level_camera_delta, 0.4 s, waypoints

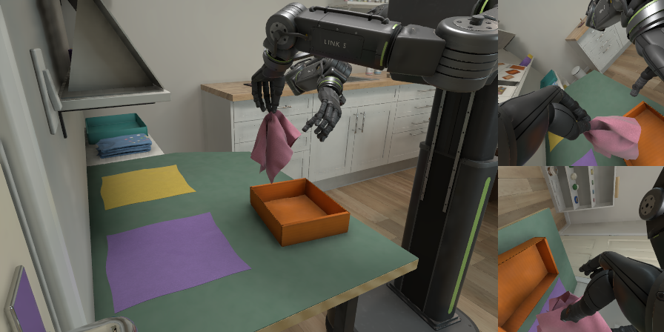R 161 213 765, -63 74 -22, 32 0 -95, 70, tips 13 -2 105, 17 80 107, 4 81 105, -10 81 102, -23 82 89. L 54 148 752, 0 100 2, 34 2 -94, 0, tips 13 -30 104, 18 -39 105, 6 -40 105, -11 -38 102, -23 -40 92. Base. Camera 435, 0 37 93, 100 1 0

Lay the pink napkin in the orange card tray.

R498515497492500521474t500514500i500493498m500484500r500486500l500487503 L500500500t504470485i496517491m498508495r500499500l499500500 B500500500
